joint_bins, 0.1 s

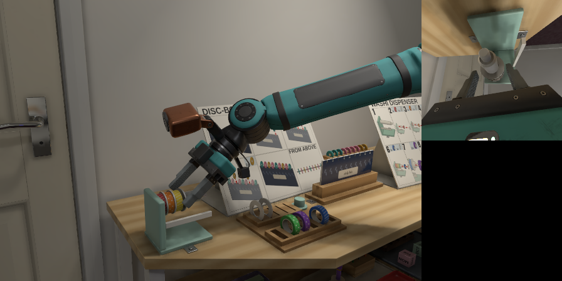R joints -45 23 85 40 34 -71, 685 730 100, 20 71 -68, -98 9 -19, 62. Base. Camera 115 1070 371, 78 -58 -22, -59 -81 0

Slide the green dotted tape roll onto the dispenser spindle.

130 123 131 128 132 128 143 128 128 128
